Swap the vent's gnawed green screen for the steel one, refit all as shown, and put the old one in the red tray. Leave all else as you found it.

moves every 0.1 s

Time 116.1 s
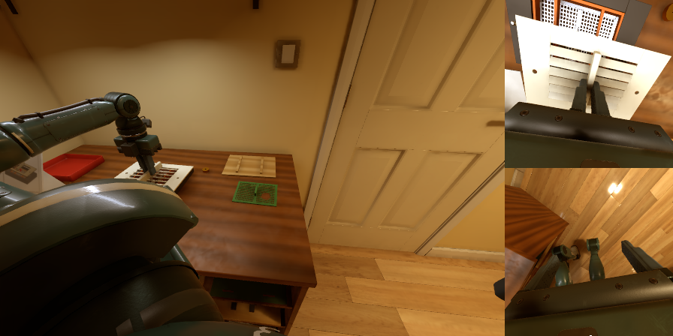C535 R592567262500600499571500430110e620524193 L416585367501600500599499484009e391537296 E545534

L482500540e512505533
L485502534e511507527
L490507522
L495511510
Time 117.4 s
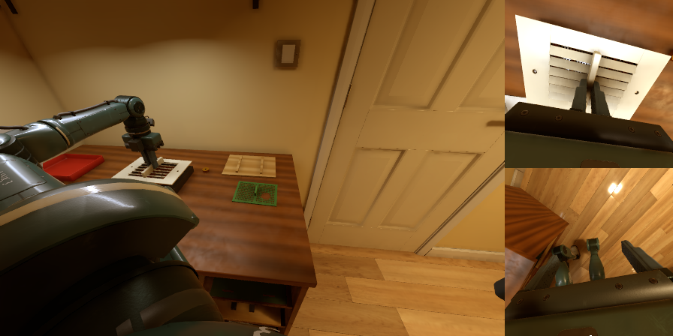C535 R592567262500600499571500430110e620524193 L409590382500600501599500484009e395539307 E545534

L500504500
L500504500
L500504500
L500504500
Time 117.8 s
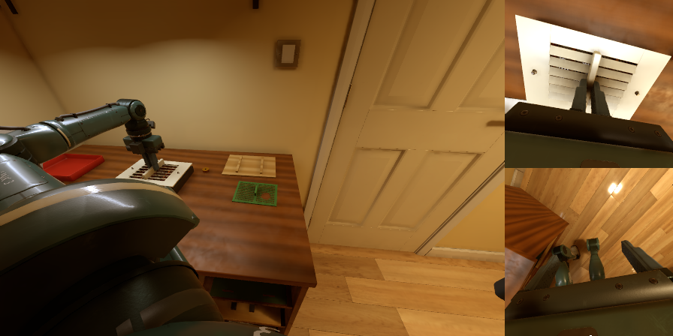C535 R592567262500600499571500430110e620524193 L409592382500600501599500484009e395539307 E545534

L500503500
L500503500
L500504500
L501504500
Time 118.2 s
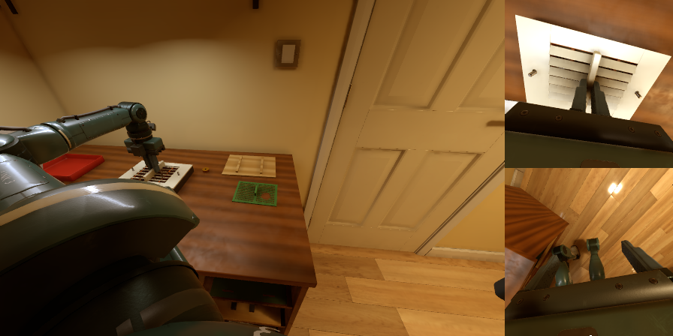C535 R592567262500600499571500430110e620524193 L409595382500600501599500484009e395539307 E545534

L500499500
hold
hold
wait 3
L500499500500500500512
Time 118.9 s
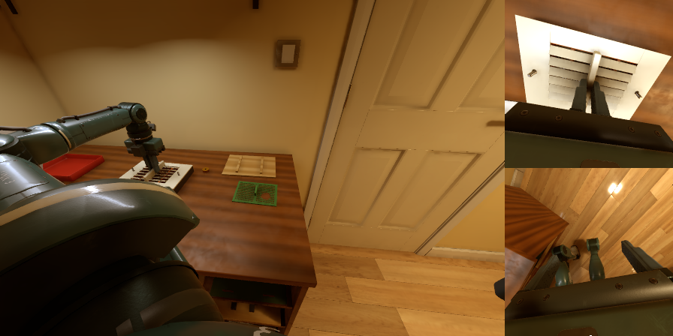C535 R592567262500600499571500430110e620524193 L409595382500600501599500484010e395539307 E545534

L500500500
hold
hold
hold
L500493499
